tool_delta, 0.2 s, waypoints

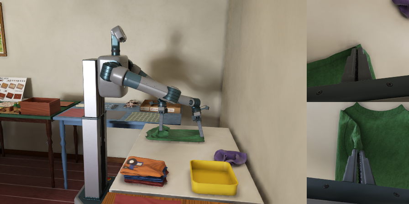R 68 630 1850, -3 95 -30, 10 30 95, 5. L 366 651 1782, 17 83 -53, -23 -49 -84, 3. Base. Camera 1472, 0 22 98, 100 -2 0

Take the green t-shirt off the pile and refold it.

R500516519504500500502 L498492505492500500497 B500500500
